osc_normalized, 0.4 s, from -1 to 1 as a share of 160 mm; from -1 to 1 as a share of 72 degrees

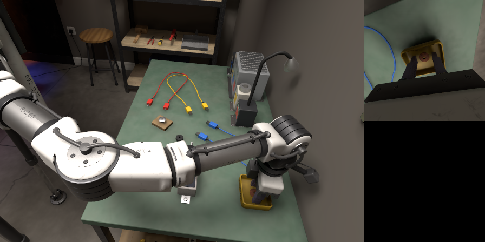R 889 117 878, 0 1 -100, 19 -98 -1, 38. Base. Camera 782 -235 1408, -22 69 -69, 94 35 4

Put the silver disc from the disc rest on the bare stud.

[-0.023, 0.016, 0.183, -0.006, -0.001, 0.007, 0.31, 0.000, 0.000, 0.000]
